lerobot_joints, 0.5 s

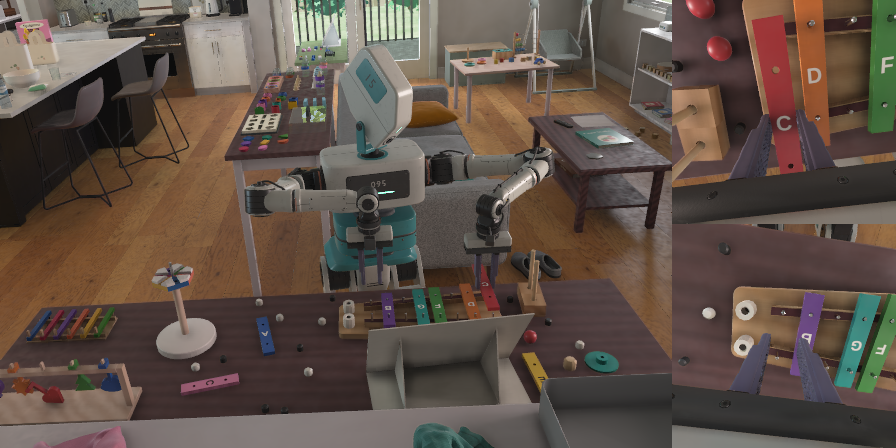R joints 108 28 -96 110 -75 87 -90, 385 -75 889, 0 0 -100, 16 99 0, 36. L joints 109 60 -110 116 98 -83 46, 404 267 831, 0 0 -100, -15 -99 0, 32. Torso joints 248. Base. Camera 1867 -320 1830, -89 9 -45, 14 99 -7
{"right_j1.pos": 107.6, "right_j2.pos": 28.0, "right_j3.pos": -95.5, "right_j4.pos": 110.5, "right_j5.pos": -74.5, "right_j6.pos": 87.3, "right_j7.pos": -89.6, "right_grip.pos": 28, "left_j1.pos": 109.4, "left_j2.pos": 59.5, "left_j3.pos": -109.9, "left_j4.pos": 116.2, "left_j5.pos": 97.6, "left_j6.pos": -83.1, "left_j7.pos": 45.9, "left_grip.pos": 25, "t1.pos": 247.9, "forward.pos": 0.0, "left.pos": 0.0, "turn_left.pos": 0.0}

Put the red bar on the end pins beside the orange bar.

{"right_j1.pos": 107.6, "right_j2.pos": 28.0, "right_j3.pos": -95.5, "right_j4.pos": 110.5, "right_j5.pos": -74.5, "right_j6.pos": 87.3, "right_j7.pos": -89.6, "right_grip.pos": 28, "left_j1.pos": 108.0, "left_j2.pos": 52.4, "left_j3.pos": -110.3, "left_j4.pos": 105.4, "left_j5.pos": 98.8, "left_j6.pos": -81.5, "left_j7.pos": 41.3, "left_grip.pos": 0, "t1.pos": 247.5, "forward.pos": 0.0, "left.pos": 0.0, "turn_left.pos": 0.0}
